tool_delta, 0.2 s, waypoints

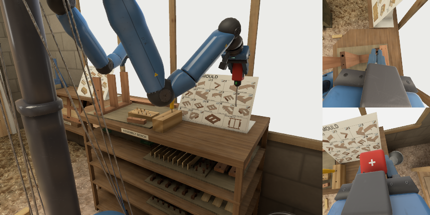R 327 123 889, 41 71 57, 81 0 -59, 46. L -290 139 1525, -43 77 47, 75 1 67, 6. Base. Camera 455, -1 30 95, 100 3 0

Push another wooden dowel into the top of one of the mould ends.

R500500499500500500490 L505507518499501499494 B500500500
